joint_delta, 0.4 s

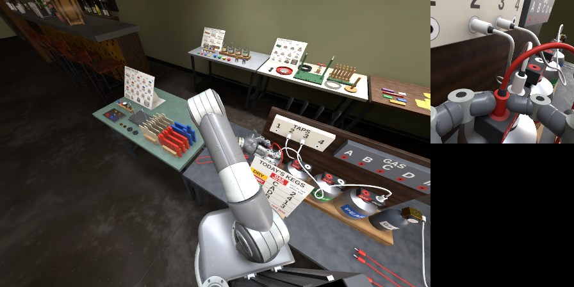R joints -20 54 -26 113 -83 81 -144, 458 -282 999, -27 -95 -17, -96 25 13, 10, tips 0 -19 158, 30 94 177, 0 14 159, -30 94 177. Torso joints 805. Base. Camera 14 142 1669, 62 -12 -77, -19 -98 0

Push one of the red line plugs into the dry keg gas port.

R503512504495502497505490t500515491i500501500m500477487r500500500
